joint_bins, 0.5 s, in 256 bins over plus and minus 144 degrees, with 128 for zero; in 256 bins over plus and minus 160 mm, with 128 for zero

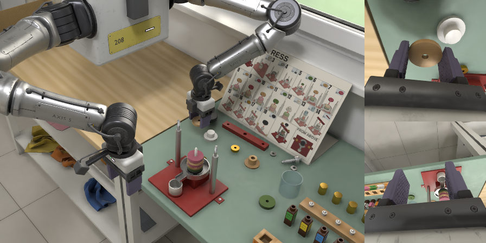R joints 111 61 -124 112 94 -72 -43, 471 -341 246, 0 0 -100, -100 0 0, 60. L joints 88 24 -138 133 51 -58 -154, 270 125 67, 0 0 -100, 99 -11 0, 50. Torso joints 372. Base. Camera 1067 -728 994, -56 54 -63, 68 73 2

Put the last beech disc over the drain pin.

128 128 128 128 128 128 128 164 139 124 138 120 153 129 123 109 128 128 128 128
